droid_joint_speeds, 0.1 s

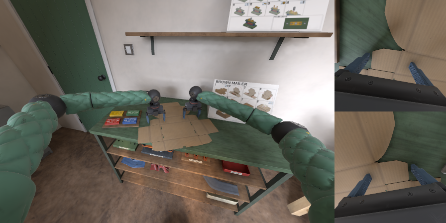R joints 71 35 -73 89 -105 94 -142, 863 -154 14, 0 2 -100, 23 -97 -2, 110. L joints 86 37 -96 99 -95 81 -105, 798 117 14, 1 -2 -100, 23 -97 2, 110. Torso joints 647. Base. Head 3 35. Camera 150 4 563, 81 4 -58, 5 -100 0

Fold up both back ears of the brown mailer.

[0.00, -0.01, 0.00, 0.07, 0.00, 0.02, 0.07, 0.00, 0.02, -0.02, 0.01, 0.03, 0.01, 0.02, 0.04, 0.00, -0.001, 0.000, 0.000, 0.00, 0.00, 0.00]
